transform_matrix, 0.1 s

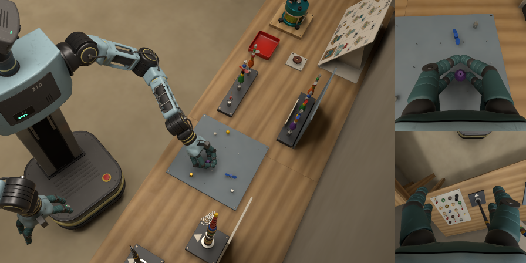R 500 -172 1132, 0 0 -100, 0 100 0, 112, tips 19 -66 131, 19 66 131, -19 66 131, -19 -66 131. L 587 402 822, 68 19 -71, 27 -96 0, 0, tips 19 6 131, 19 -6 131, -19 -17 131, -19 18 131. Base. Camera 966 -86 2239, -32 34 -88, 66 75 5
right matrix: -1.000 0.000 -0.002 0.500 0.000 1.000 -0.001 -0.172 0.002 -0.001 -1.000 1.132; gripper: 0.112; thumb: 0.019 -0.066 0.131; index: 0.019 0.066 0.131; middle: -0.019 0.066 0.131; ring: -0.019 -0.066 0.131
left matrix: 0.679 0.271 0.683 0.587 0.191 -0.963 0.192 0.402 0.709 0.000 -0.705 0.822; gripper: 0.000; thumb: 0.019 0.006 0.131; index: 0.019 -0.006 0.131; middle: -0.019 -0.017 0.131; ring: -0.019 0.018 0.131
base: 0.000 0.000 0.000

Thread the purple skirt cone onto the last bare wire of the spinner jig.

right matrix: -1.000 0.000 -0.002 0.499 0.000 1.000 0.000 -0.172 0.002 0.000 -1.000 1.132
left matrix: 0.679 0.271 0.682 0.581 0.191 -0.963 0.192 0.410 0.709 0.000 -0.706 0.852; thumb: 0.019 0.003 0.130; index: 0.019 -0.001 0.129; middle: -0.019 -0.010 0.129; ring: -0.019 0.011 0.129
